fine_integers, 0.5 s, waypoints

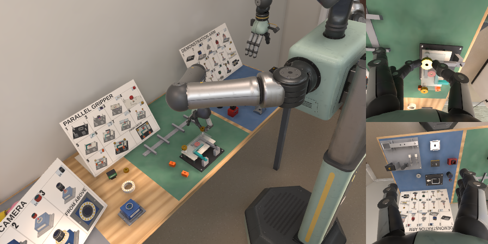R 447 -188 343, 0 0 -100, 0 100 0, 126, tips 0 -75 145, 23 74 147, 0 74 147, -23 74 147. L 461 239 100, -1 1 -100, -100 0 1, 18, tips 0 19 143, 23 -87 141, 0 -17 145, -23 -78 145. Base. Camera -268 995 1098, 56 -49 -67, -71 -69 -9
44656,-18795,34278,-4,-31394,6,12610,0,-7531,14509,2303,7365,14673,0,7365,14673,-2303,7365,14673,46086,23855,9984,22213,-22202,-159,1793,0,1867,14328,2303,-8705,14125,0,-1697,14506,-2303,-7825,14515,0,0,0

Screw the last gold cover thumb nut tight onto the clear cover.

44659,-18787,34280,-4,-31394,-6,12610,0,-7528,14510,2303,7360,14675,0,7360,14675,-2303,7360,14675,46146,23979,9114,22210,-22199,-173,332,0,-1083,12702,2303,-8695,14132,0,2631,11693,-2303,-7789,14532,-2,-13,1
